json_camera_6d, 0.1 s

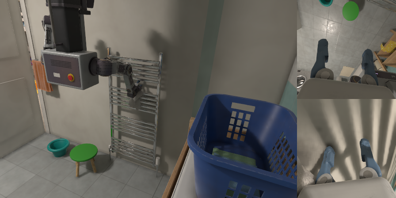R -77 -149 1693, 39 -60 70, -8 -78 -62, 54. L -696 -473 1554, -4 92 39, 93 18 -33, 72. Base. Camera 1517, 4 -92 -39
{"right": {"position": [-0.077, -0.149, 1.693], "rotation": [-0.916, -0.189, 0.353, -0.079, -0.779, -0.622], "gripper": 0.054}, "left": {"position": [-0.696, -0.473, 1.554], "rotation": [0.372, -0.343, 0.863, 0.927, 0.180, -0.328], "gripper": 0.072}, "base": [0.000, 0.000, 0.000]}

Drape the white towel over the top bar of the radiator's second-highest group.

{"right": {"position": [-0.077, -0.151, 1.690], "rotation": [-0.916, -0.188, 0.354, -0.072, -0.791, -0.608], "gripper": 0.023}, "left": {"position": [-0.697, -0.473, 1.554], "rotation": [0.372, -0.343, 0.863, 0.927, 0.180, -0.328], "gripper": 0.072}, "base": [0.000, 0.000, 0.000]}
